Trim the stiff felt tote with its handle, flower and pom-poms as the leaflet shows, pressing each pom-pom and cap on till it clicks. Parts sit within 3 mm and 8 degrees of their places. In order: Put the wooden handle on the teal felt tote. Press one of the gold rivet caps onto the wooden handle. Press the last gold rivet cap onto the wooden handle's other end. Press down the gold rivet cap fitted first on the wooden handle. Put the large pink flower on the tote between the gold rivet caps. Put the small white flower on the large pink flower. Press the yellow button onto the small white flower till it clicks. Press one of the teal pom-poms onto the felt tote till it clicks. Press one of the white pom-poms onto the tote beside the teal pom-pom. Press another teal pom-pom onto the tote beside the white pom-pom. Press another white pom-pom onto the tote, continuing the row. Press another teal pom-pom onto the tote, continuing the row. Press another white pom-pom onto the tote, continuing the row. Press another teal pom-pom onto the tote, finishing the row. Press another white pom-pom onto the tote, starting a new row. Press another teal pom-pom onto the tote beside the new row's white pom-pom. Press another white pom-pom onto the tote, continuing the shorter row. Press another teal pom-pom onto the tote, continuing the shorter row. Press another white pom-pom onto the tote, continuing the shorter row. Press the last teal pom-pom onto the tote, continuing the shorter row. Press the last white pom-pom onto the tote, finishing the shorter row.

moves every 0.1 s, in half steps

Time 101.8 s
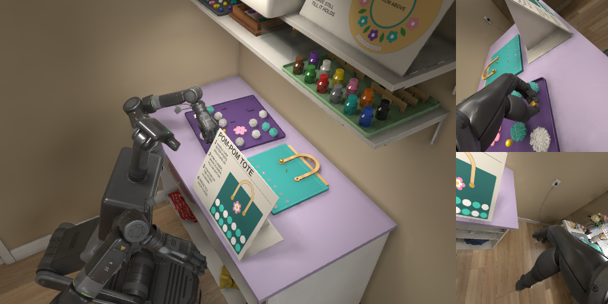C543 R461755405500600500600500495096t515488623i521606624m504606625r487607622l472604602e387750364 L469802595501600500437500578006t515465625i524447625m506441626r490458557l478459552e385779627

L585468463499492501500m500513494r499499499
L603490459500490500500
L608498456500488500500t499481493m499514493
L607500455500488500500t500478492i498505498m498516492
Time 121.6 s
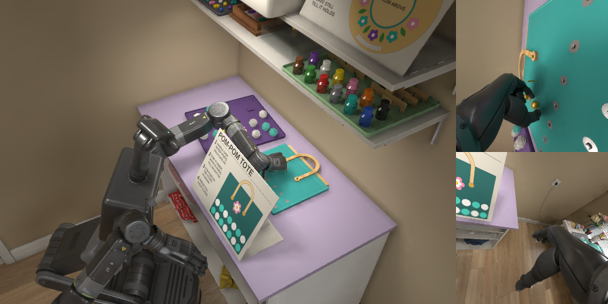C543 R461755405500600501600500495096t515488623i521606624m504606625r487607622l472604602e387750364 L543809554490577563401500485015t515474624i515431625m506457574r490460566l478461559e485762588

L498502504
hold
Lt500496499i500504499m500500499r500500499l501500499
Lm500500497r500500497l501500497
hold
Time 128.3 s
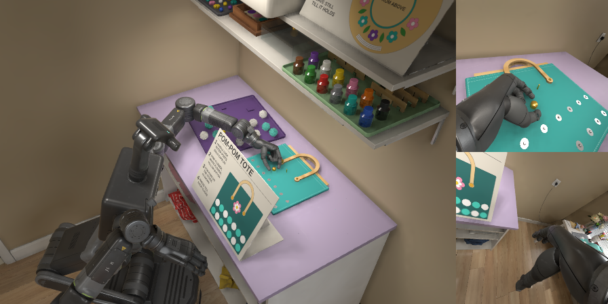C543 R461755405500600501600500495096t515488623i521606624m504606625r487607622l472604602e387750364 L542809556518564426403500476015t515475624i515432626m507457571r490459562l479461558e442781627

Lm499500502r500500502l500500505
Lr500500502l500499504
Lm500500502
Lm500499502r500501501
hold
Ll499500501
hold
Ll499499499
hold
L499498501l500500499
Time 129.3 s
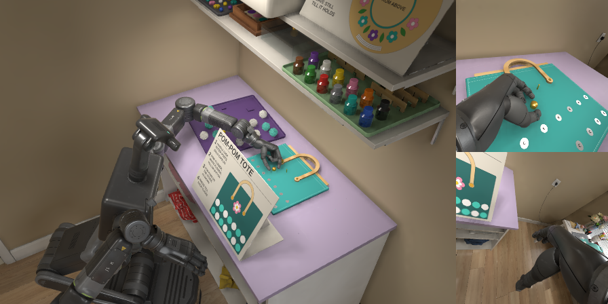C543 R461755405500600501600500495096t515488623i521606624m504606625r487607622l472604602e387750364 L542809556518564426403500476015t515475624i515432626m506457574r490460566l478460562e442781627

L496488514l501501498
L494474527l500500499
L491458532l500500498
L490448525l500500499
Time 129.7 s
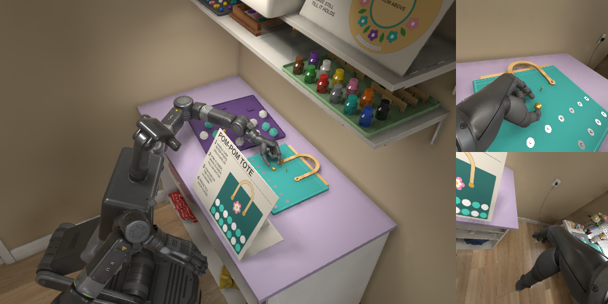C543 R461755405500600501600500495096t515488623i521606624m504606625r487607622l472604602e387750364 L542805560518564426403500476015t515475624i515432626m506456574r490460566l478461561e440780628

L494444514
L497446506e499484501
L497464500
hold
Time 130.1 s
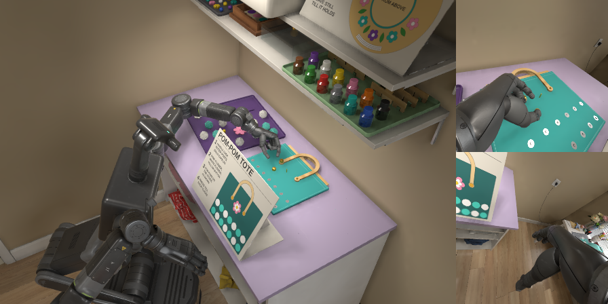C543 R461755405500600501600500495096t515488623i521606624m504606625r487607622l472604602e387750364 L541796562518564426403500476015t515475624i515432626m506456574r490460566l478461560e439777628

hold
hold
Lt500501501i500498501m500500501
Lt500509502i500489502m500499510
Lt500522502i503477501m498486535
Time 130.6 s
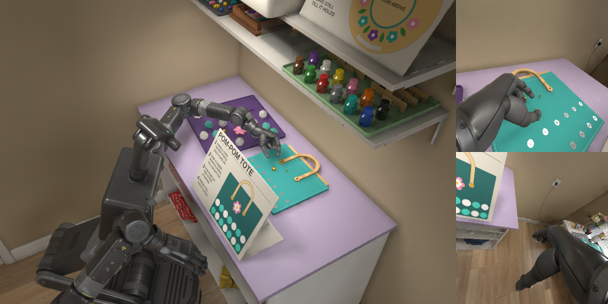C543 R461755405500600501600500495096t515488623i521606624m504606625r487607622l472604602e387750364 L541796562518564425403500476020t515477625i515428627m506457577r490460566l478461560e439777628

Lt500531499i506470499m499463547
Lt500529497i506477498m500445538
Li506485497m502453517
Lm502472502
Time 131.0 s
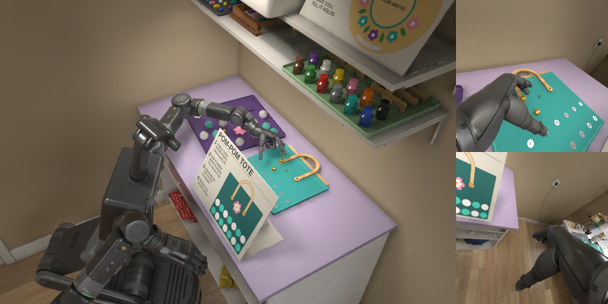C543 R461755405500600501600500495096t515488623i521606624m504606625r487607622l472604602e387750364 L541796562518564426403500476094t515510624i522398625m506406626r490460566l478461560e439777628

Lm501488499
hold
hold
Lt500490501i500505501m500507500
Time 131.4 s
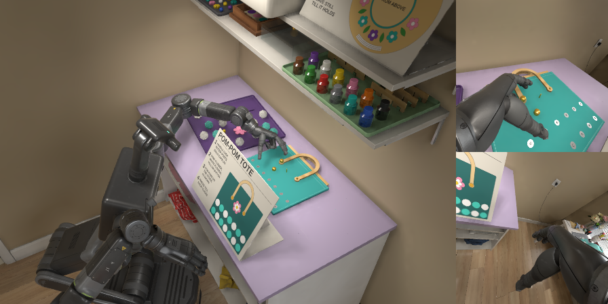C543 R461755405500600501600500495096t515488623i521606624m504606625r487607622l472604602e387750364 L541796562518564426403500476096t515512623i524394624m506394625r490460566l478461560e439777628

Lt500484501i500511501m500512500
Lt500485501i500512501m500512500
Lt500487500i500511500m500512500
Lt500487500i500511500m500512500
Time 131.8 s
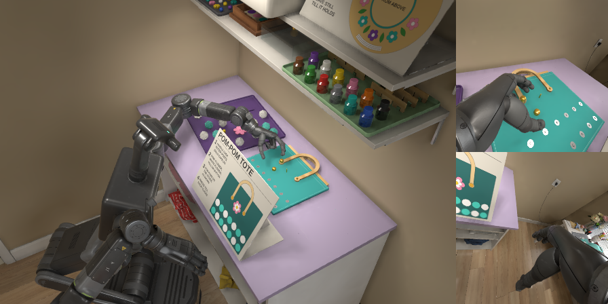C543 R461755405500600501600500495096t515488623i521606624m504606625r487607622l472604602e387750364 L541796562518564425403500476069t515493624i523409626m506410625r490460566l478461560e439777628

Lt500486500i500511500m500512500
Lt500487500i500511500m500512500
Lt500490500i500511500m500512500
Lt500491500i500512500m500512500
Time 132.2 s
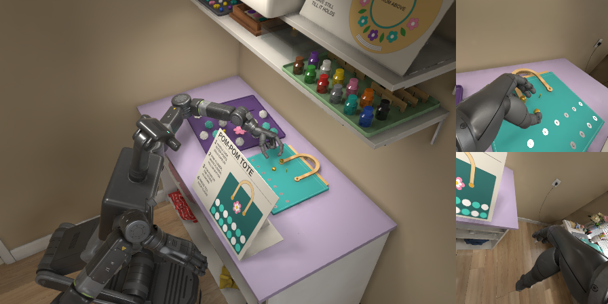C543 R461755405500600501600500495096t515488623i521606624m504606625r487607622l472604602e387750364 L541796562518564425403500476039t515479624i523424626m506425625r490460566l478461560e439777628

Lt500502500i500502500m500501500
Lt501492498i500505499m500505498r500500499l501500499
Lt500499500i500503500m500503500r500500501l501500500
Lt500497500i500505500m500505500r500500501
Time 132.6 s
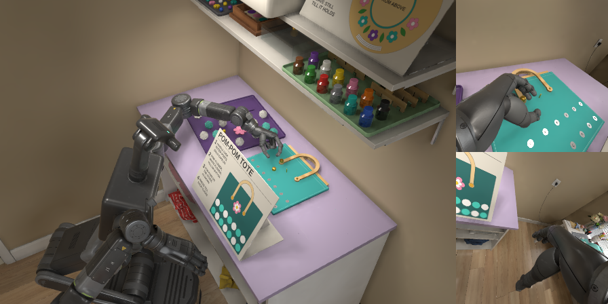C543 R461755405500600501600500495096t515488623i521606624m504606625r487607622l472604602e387750364 L541796562518564426403500476029t515474624i523430625m506431625r490460566l479461560e439777628

Lt500498500i500502500m500501500r500500501
Lt501483496i499509498m500507498r500500498l500500498
Lt500498500i500502500m500501500r500500499l500500499
Lt501491498i500506499m500506499r500500498l500500498
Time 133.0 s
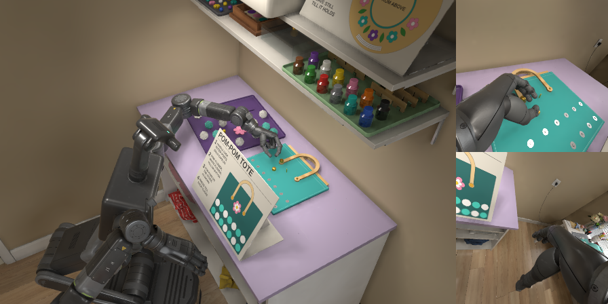C543 R461755405500600501600500495096t515488623i521606624m504606625r487607622l472604602e387750364 L541796562518564426403500476016t516466623i523435625m506435624r490460565l479461559e439777628

Lt499509502i501497501m500497501r500500501l500500501
hold
hold
L500496497510500502500t500505501i500497500m500497501r500500501
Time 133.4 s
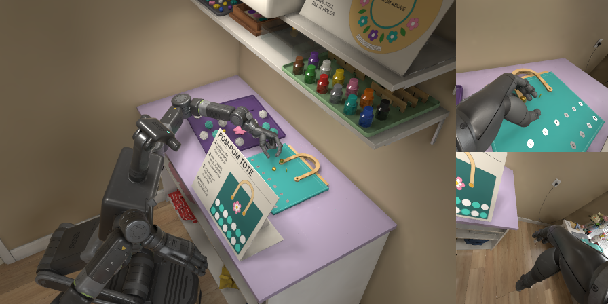C543 R461755405500600501600500495096t515488623i521606624m504606625r487607622l472604602e387750364 L541796562518565426403500476025t515473624i524433625m506433625r490460566l479461560e439777628

L500496492520500504500
L502496487531500507500i500498500m500498500
L502498485536500510500t500501500
L504496483539500510500
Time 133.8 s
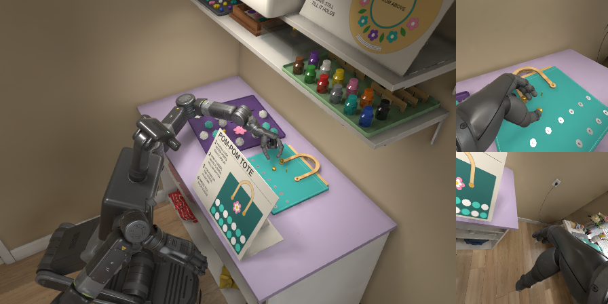C543 R461755405500600500600500495096t515488623i521606624m504606625r487607622l472604602e387750364 L541796560515577438403500477029t515475625i524431625m506431625r490460566l479461560e444776626

L502498482541500509500
L501498483541500509500
L501498483541500509500
L502498485541500509500
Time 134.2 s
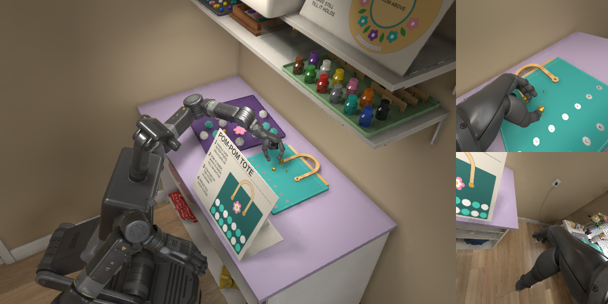C543 R461755405500600500600500495096t515488623i521606624m504606625r487607622l472604602e387750364 L542797558509593464403500476030t515475624i524431625m506431625r490460566l479461560e455773621

L504500483541500509500e553470463
L504500483541500509500
L502500482539500508500
L499502484534500507500
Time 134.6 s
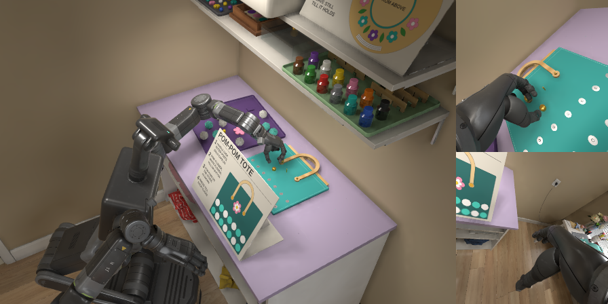C543 R461755405500600501600500495096t515488623i521606624m504606625r487607622l472604602e387750364 L542798555503599490403500477030t515475624i524431625m506431625r490460566l479461560e464768614

L501500489527498506500
L500498494515500505500
L499498499507500502500
hold
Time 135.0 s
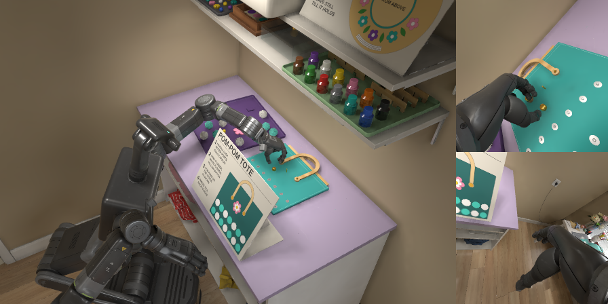C543 R461755405500600501600500495096t515488623i521606624m504606625r487607622l472604602e387750364 L543798554500600500403500476030t515475624i524431625m506431625r490460566l479461560e469766609

L499498501
hold
L499510501
L499530501
L497546503
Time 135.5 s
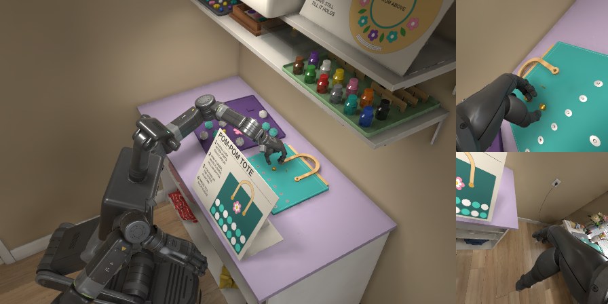C543 R461755405500600501600500495096t515488623i521606624m504606625r487607622l472604602e387750364 L543800554500600500403500476030t515475624i524431625m506431625r490460566l479461560e469767610

L499552501
L499542501
L499524501
L499508501
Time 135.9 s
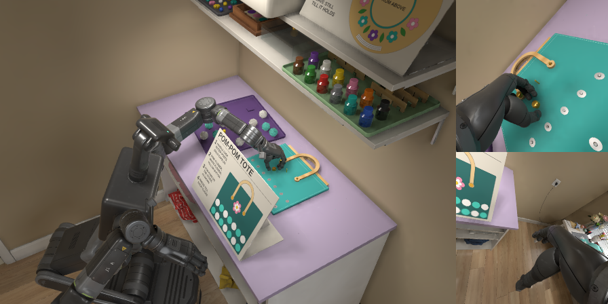C543 R461755405500600501600500495096t515488623i521606624m504606625r487607622l472604602e387750364 L543809555500600500403500476030t515475624i524431625m506431625r490460566l479461560e469771610

hold
hold
Lt500497500i500503500m500502500
L497500500t500495500i500505500m500505500
Li500505500
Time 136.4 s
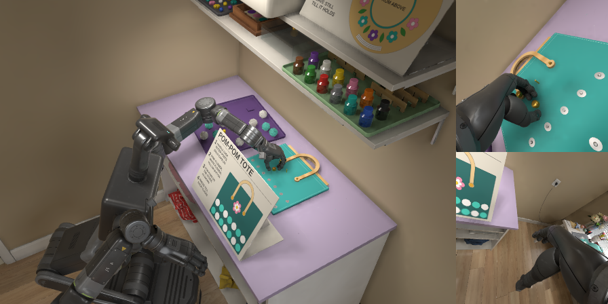C543 R461755405500600501600500495096t515488623i521606624m504606625r487607622l472604602e387750364 L543809555500600500403500476026t515474625i524433625m506433625r490460566l479461560e469771610

Lt500495500i500505500m500505500
Lt500495500i500505500m500505500
Lt500495500i500505500m500505500
Lt500494500i500505500m500505500
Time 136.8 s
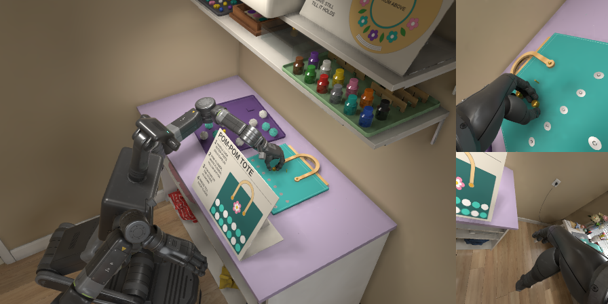C543 R461755405500600501600500495096t515488623i521606624m504606625r487607622l472604602e387750364 L542809555500600500403500476015t515469625i524440626m506439625r490460566l479461560e468771610

Lt500494500i500505500m500505500
Lt500498500i500506500m500505500
Lt501493498i499503499m500502499
Lt501484495i498506498m499505497r500500498l500500498
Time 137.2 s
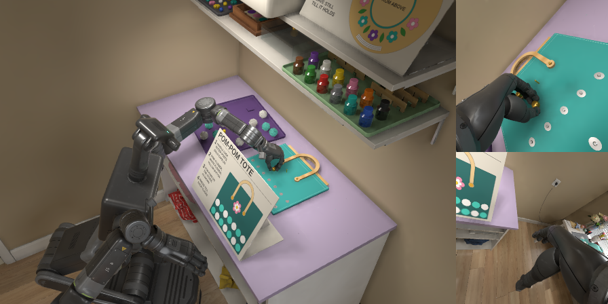C543 R461755405500600501600500495096t515488623i521606624m504606625r487607622l472604602e387750364 L543809555500600500403500476010t515468625i524444626m507442626r490460566l479461560e469771610

L499502501t502476491i498508496m499508495r500500497
Lt503475490i498510495m499510495l501500497
Lt503476491i498512495m500511495r500500497
Lr500500497l501499497
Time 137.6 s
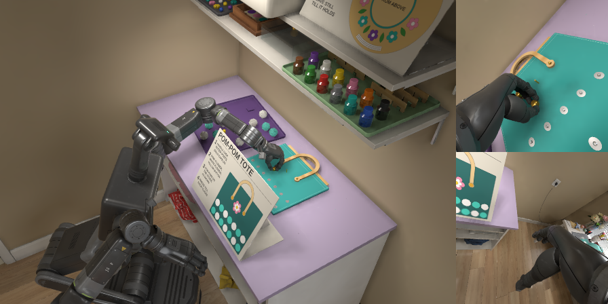C543 R461755405500600501600500495096t515488623i521606624m504606625r487607622l472604602e387750364 L543809555500600500403500476007t515465624i524443625m506442625r490460563l479461557e469771610

hold
Lr500500497l500500498
Ll500500498
L499484501r500499497l500500498
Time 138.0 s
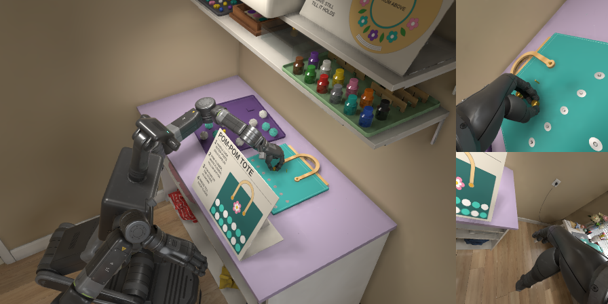C543 R461755405500600501600500495096t515488623i521606624m504606625r487607622l472604602e387750364 L543809555500600500403500476007t515465624i525444625m507442625r490460559l479460554e469771610

L500458500e503476494
L515438489m499512494l500499498
L541438471
L568458452r499499499
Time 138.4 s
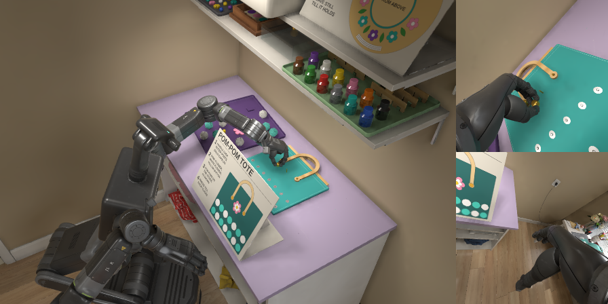C543 R461755405500600500600500495096t515488623i521606624m504606625r487607622l472604602e387750364 L548799551500600500403500476007t515465624i525443625m507442625r490459557l478459552e472766607

L588478439
L588494439
L575498449r500499499l500499499
L551498464
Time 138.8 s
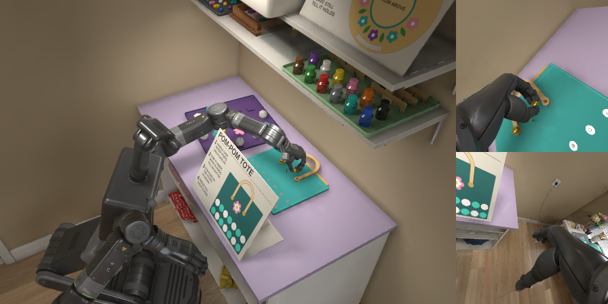C543 R461755404500600501600500495096t515488623i521606624m504606625r487607622l472604602e387750364 L564798540500600500403500476007t515465624i525443625m507442625r490458556l478458551e483765591

L523498484
hold
hold
hold
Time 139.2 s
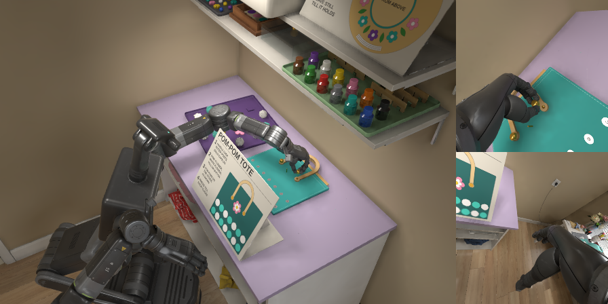C543 R461755405500600501600500495096t515488623i521606624m504606625r487607622l472604602e387750364 L566798539500600500403500476007t515465624i525443625m507442625r490458556l478458551e485765588

hold
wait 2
L500498503
hold
hold
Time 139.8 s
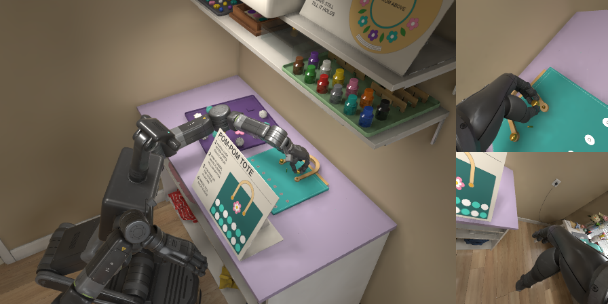C543 R461755405500600501600500495096t515488623i521606624m504606625r487607622l472604602e387750364 L566798539500600500403500476007t515465624i525444625m507442625r490458556l478458551e485765588

hold
L499520501e500502503
L499542501
L499550501
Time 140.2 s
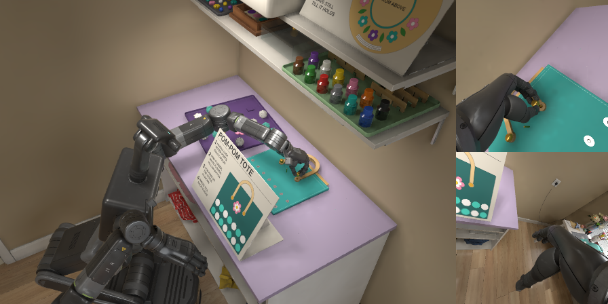C543 R461755405500600501600500495096t515488623i521606624m504606625r487607622l472604602e387750364 L566803539500600500403500476007t515465624i525443625m507442625r490458556l478458551e485765588

L499540501
L497530503
L497526503
L499528501
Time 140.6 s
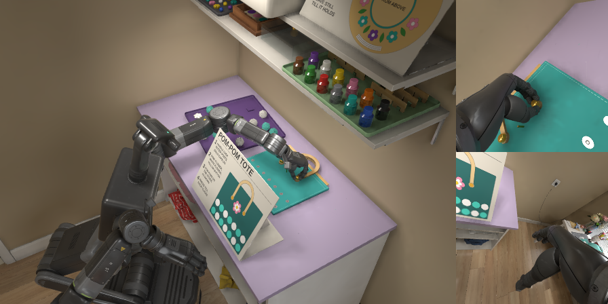C543 R461755404500600501600500495096t515488623i521606624m504606625r487607622l472604602e387750364 L566807539502600500403501476007t515465624i525444625m507442625r490458556l478458551e485768589

L500520503500500503500
hold
hold
hold
L499508501
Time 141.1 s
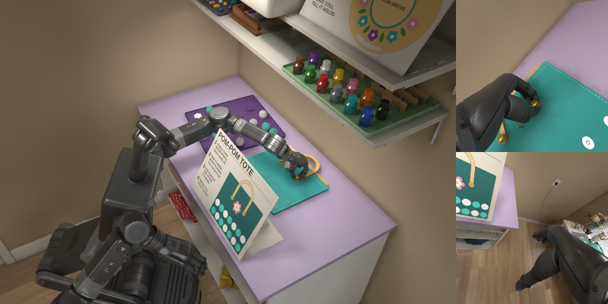C543 R461755404500600501600500495096t515488623i521606624m504606625r487607622l472604602e387750364 L566807539501600500403501476007t515466624i525444625m506443624r490458556l478458551e485769589

L499498501
L499490501
L499486501t504476491i496512495m499511495r500499500
L499486501
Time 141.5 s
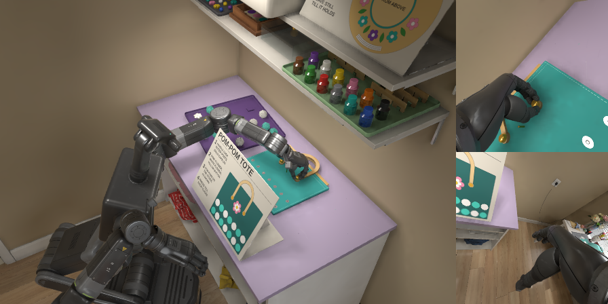C543 R461755405500600501600500495096t515488623i521606624m504606625r487607622l472604602e387750364 L566807539500600500403500476008t515466625i524444625m506442625r490457556l478458551e486768589

L499486501
hold
hold
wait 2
L499500501t502488496i499506498m500506497
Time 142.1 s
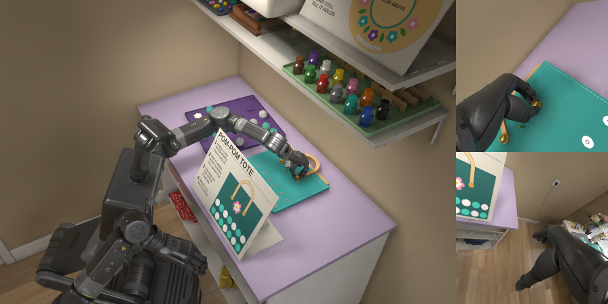C543 R461755405500600501600500495096t515488623i521606624m504606625r487607622l472604602e387750364 L566806539500600500403500476008t515466625i524444625m506442625r490457556l478458551e485768589

L499506501t500499500i500500501m500500501
Lt500501500i500499500m500499500
Lt500501500i500499500m500498500
Lt500502499i500498499m500498499
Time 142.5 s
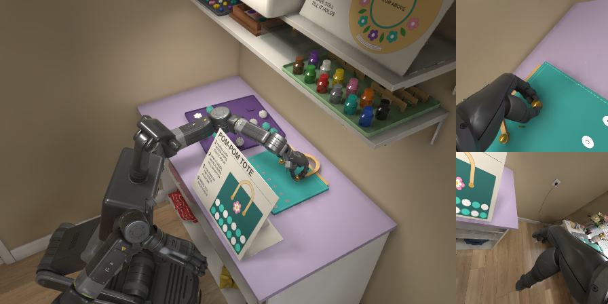C543 R461755405500600501600500495096t515488623i521606624m504606625r487607622l472604602e387750364 L566806539500600500403500476012t515468625i524442626m506440626r490457556l478458551e485768589

Lt500502499i499498499m500497499
Lt500506499i500492499m500493499r500502503l500502503
Lt500504500i500493500m500495500r500503504
Li500495500r500502506l501502506
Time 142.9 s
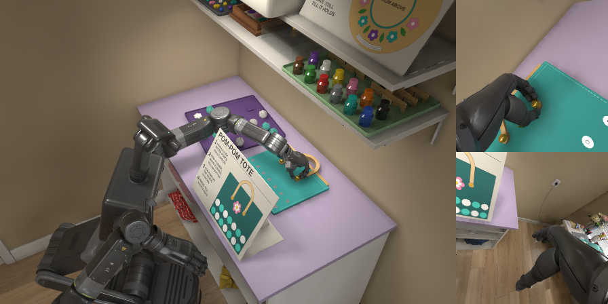C543 R461755405500600501600500495096t515488623i521606624m504606625r487607622l472604602e387750364 L566807539500600500403500476022t515472624i524435625m506434625r490459559l478460553e485768589

L497494503r500500504
L496472504r500500503
L492448512500502500500t501501500i500499500m500499500r500500502l500500502e493476507
L477448543500508500500r500500502l500500502e476476536
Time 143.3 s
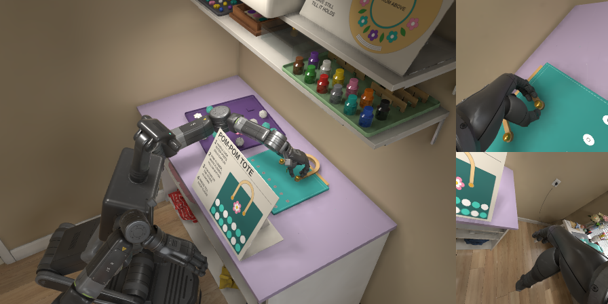C543 R461755405500600501600500495096t515488623i521606624m504606625r487607622l472604602e387750364 L566802540500600500403500477024t515473624i523434625m506434625r490460563l479461557e485766589

L459466574500514500500r500500502
L448484598500518500500r500500502
L444494602500520500500l500500501
L452500590500516500500
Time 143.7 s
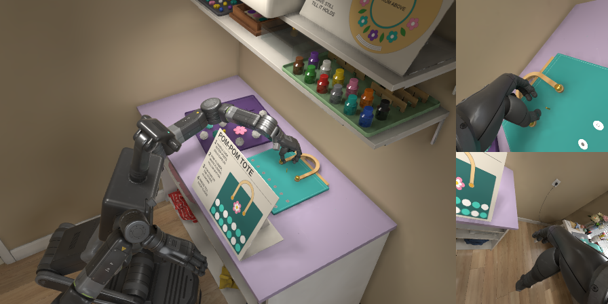C543 R461755405500600501600500495096t515488623i521606624m504606625r487607622l472604602e387750364 L557798556500600500401500487026t515474624i524433625m506433625r490460565l478461559e474767605

L463500569500514500500
L478498539
hold
hold
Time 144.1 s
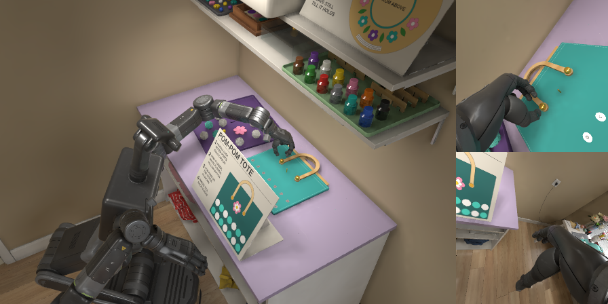C543 R461755405500600501600500495096t515488623i521606624m504606625r487607622l472604602e387750364 L552798566500600500400500494026t515474624i524433625m506433625r490459566l478461559e467769612

L497498500
hold
hold
L499512501
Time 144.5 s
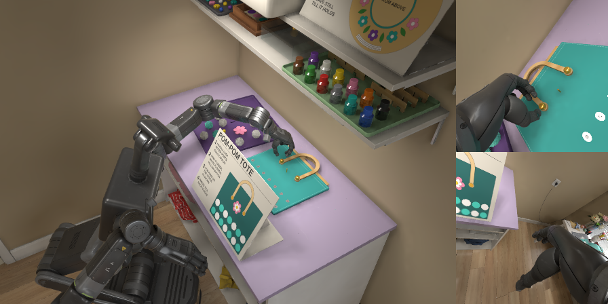C543 R461755405500600501600500495096t515488623i521606624m504606625r487607622l472604602e387750364 L552798566500600500400500494026t515474624i524433625m506433625r490459566l478461559e467769612

L500530500e496506504
L500540500
L499538501
L497528500
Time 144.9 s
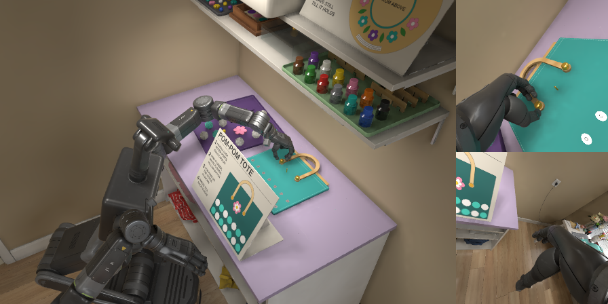C543 R461755405500600501600500495096t515488623i521606624m504606625r487607622l472604602e387750364 L552805566500600500400500494026t515474624i524433625m506433625r490459566l478461559e466770613

L497514500
hold
L499500501
Lt500498500i500502500m500502500
Lt500496500i500504500m500504500
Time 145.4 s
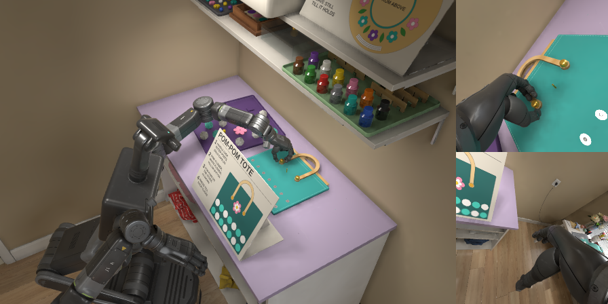C543 R461755405500600501600500495096t515488623i521606624m504606625r487607622l472604602e387750364 L552807565500600500400500494025t515473624i524433625m506433625r490459566l478461559e466771613

Lt500496500m500504500
Lt500496500i500504500m500504500
Lt500496500i500504500m500504500
Li500504500m500504500
